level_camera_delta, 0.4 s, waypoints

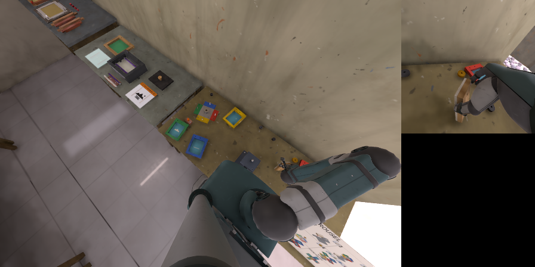R 591 949 132, 0 94 35, 100 -1 1, 35, tips 15 11 124, 16 78 125, 6 45 63. Base. Camera 1850, 0 93 36, 100 0 0

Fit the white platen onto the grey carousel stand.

R499499498526524497485t503528495i502473494m500500500 B500500500
